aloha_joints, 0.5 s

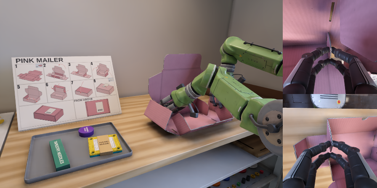R joints -4 -6 76 33 61 -135 -32, 520 -118 80, -7 18 -98, 1 98 18, 0, tips 19 -3 144, 18 10 146, -18 6 145, -18 -5 145. L joints -21 -26 62 65 -9 -76 -38, 592 124 67, 69 22 -68, -16 97 15, 0, tips 18 6 146, 18 -6 145, -18 -5 145, -18 5 145. Torso joints 677. Base. Camera 15 547 353, 84 -45 -29, -46 -89 3
[-0.365, -0.451, 1.084, 1.127, -0.157, -1.328, -0.663, 0.00, 0.018, 0.006, 0.146, 0.018, -0.006, 0.145, -0.018, -0.005, 0.145, -0.018, 0.005, 0.145, -0.077, -0.101, 1.327, 0.576, 1.066, -2.352, -0.563, 0.00, 0.019, -0.003, 0.144, 0.018, 0.010, 0.146, -0.018, 0.006, 0.145, -0.018, -0.005, 0.145, 0.677, 0.000, 0.000, 0.000]

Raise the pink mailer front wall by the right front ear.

[-0.364, -0.444, 1.078, 1.116, -0.154, -1.326, -0.664, 0.00, 0.019, -0.012, 0.135, 0.018, 0.014, 0.135, -0.018, 0.017, 0.132, -0.018, -0.017, 0.132, -0.156, -0.367, 1.220, 1.049, 0.656, -1.929, -0.794, 0.00, 0.018, 0.007, 0.139, 0.018, -0.013, 0.134, -0.018, -0.016, 0.134, -0.018, 0.016, 0.134, 0.676, 0.000, 0.000, 0.000]
